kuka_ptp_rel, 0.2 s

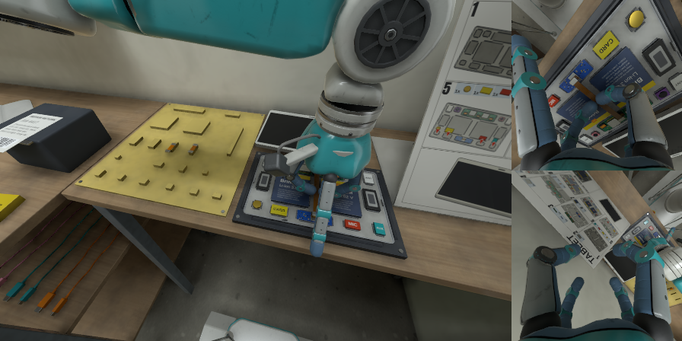R joints 117 52 -84 98 110 -102 -23, 442 -182 382, 10 -26 -96, 1 97 -26, 60, tips 0 -37 123, 36 0 123, 0 36 123, -36 0 123. L joints 69 12 -79 89 67 -85 0, 356 -32 17, 0 0 -100, 1 100 0, 3, tips 0 8 111, 93 0 111, 0 -9 111, -89 0 115. Torso joints 428. Base. Head 13 46. Camera 156 18 258, 68 16 -72, 22 -97 0

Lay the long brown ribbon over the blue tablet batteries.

R: GRIP(59.7)
L: PTP_REL {A1 -0.28, A2 -0.09, A3 0.06, A4 -0.72, A5 0.30, A6 0.30, A7 -0.71}
L: GRIP(0.0)
